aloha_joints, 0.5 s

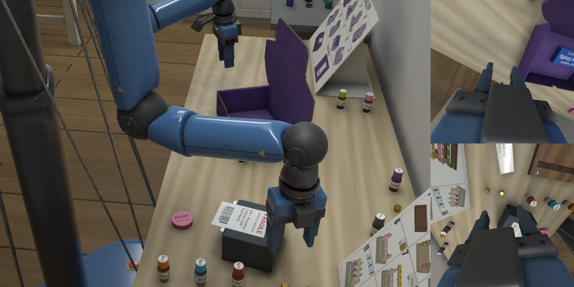R joints 42 0 103 0 -104 49, 345 -454 132, 0 1 -100, -100 1 0, 62. L joints 12 -3 108 1 -100 -9, 428 285 137, 9 0 -100, 5 -100 0, 41. Torso joints 814. Base. Camera 20 -1084 851, 22 78 -58, 97 -25 2
[0.209, -0.050, 1.880, 0.018, -1.745, -0.155, 0.43, 0.737, 0.008, 1.804, 0.006, -1.814, 0.847, 0.66, 0.814, 0.000, 0.000, 0.000]

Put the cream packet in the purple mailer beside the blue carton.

[0.211, -0.049, 1.879, 0.018, -1.744, -0.157, 0.43, 0.970, 0.176, 1.474, -0.002, -1.646, 0.612, 0.66, 0.814, 0.000, 0.000, 0.000]
